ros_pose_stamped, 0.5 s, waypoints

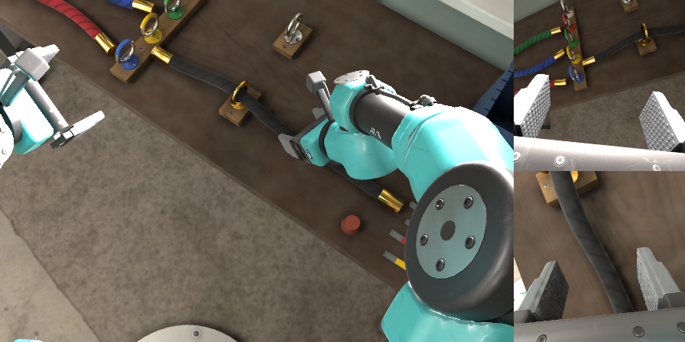R 650 -82 833, 32 56 -77, 86 -50 0, 72. L 495 232 1048, 81 -21 -55, -49 -75 -44, 94. Camera 276 -120 1623, 32 11 -94, 34 -94 1
right_pose: {position: {x: 0.6503, y: -0.0820, z: 0.8326}, orientation: {x: -0.815, y: -0.468, z: -0.296, w: 0.173}}
right_gripper: {position: 0.0724}
left_pose: {position: {x: 0.4952, y: 0.2321, z: 1.0477}, orientation: {x: -0.810, y: 0.346, z: -0.468, w: 0.072}}
left_gripper: {position: 0.0940}

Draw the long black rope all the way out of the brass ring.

right_pose: {position: {x: 0.6564, y: -0.0730, z: 0.7871}, orientation: {x: -0.815, y: -0.465, z: -0.300, w: 0.174}}
right_gripper: {position: 0.0600}
left_pose: {position: {x: 0.4952, y: 0.2320, z: 1.0478}, orientation: {x: -0.810, y: 0.346, z: -0.469, w: 0.072}}
